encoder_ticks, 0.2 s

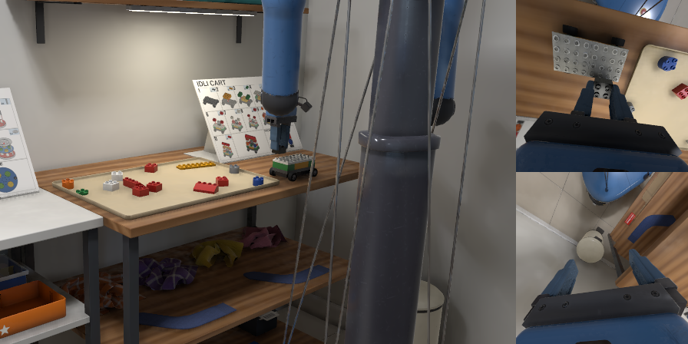R joints 20 -14 122 0 -108 0, 325 -304 115, 0 0 -100, 34 94 0, 94. L joints -25 10 93 -1 -103 50, 458 46 97, 0 1 -100, -43 91 1, 30. Torso joints 815. Base. Camera -1282 786 487, 90 -35 -25, -35 -94 4
2272,1886,3432,2048,825,2048,94,1769,2157,3105,2040,880,2611,30,815,0,0,2048

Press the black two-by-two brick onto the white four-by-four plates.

2272,1886,3432,2048,825,2048,94,1730,2168,3084,2047,890,2640,0,815,0,0,2048
